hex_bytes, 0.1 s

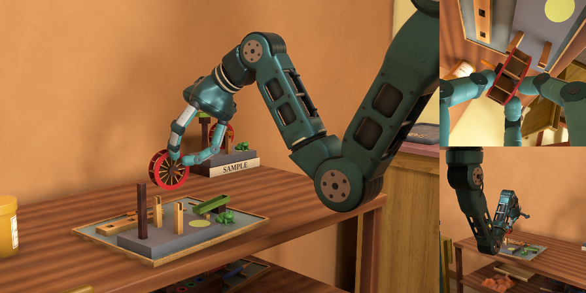R -75 249 1108, -50 85 -16, 49 12 -86, 22, tips 0 -29 153, 13 8 149, -13 7 149. Camera 412, 0 21 98, 100 0 0

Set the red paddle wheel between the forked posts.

81B82C8587C37A475AF2D800800800800800800800800800
